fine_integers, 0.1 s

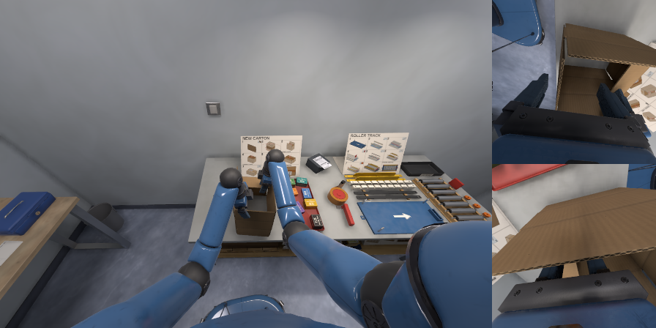R 606 -187 221, 4 17 -98, -97 23 0, 42. L 480 -79 285, 8 -25 -96, 97 -20 13, 94. Base. Camera 109 -13 932, 69 -12 -72, -17 -99 0
60580,-18691,22068,-18629,23481,1629,4194,47952,-7932,28463,22560,18047,-1469,9360,0,0,0

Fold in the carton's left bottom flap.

60659,-18709,21848,-18633,23507,1668,4194,48491,-7926,28432,22434,18290,-1526,9360,-9,-6,-2
